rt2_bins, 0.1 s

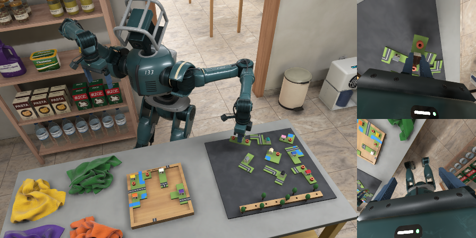R 349 -42 405, 0 0 -100, 0 -100 0, 110. L 124 559 96, -1 1 -100, -99 -11 1, 17. Base. Camera 1008 798 1090, -60 -40 -69, -49 87 -8

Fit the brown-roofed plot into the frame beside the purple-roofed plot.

0 128 128 128 128 128 128 0 146 123 129 128 129 135 255 128 128 128
